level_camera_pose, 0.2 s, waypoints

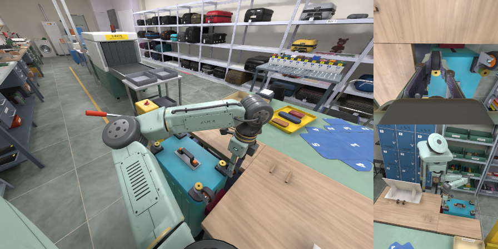R 184 422 301, 0 100 1, -74 0 -67, 19. Base. Head 26 37. Camera 501, 0 60 80, 100 0 0
R546606325500600501426500433019 B500500500 E500500

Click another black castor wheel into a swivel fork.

R546606325499600500425499434030 E499500
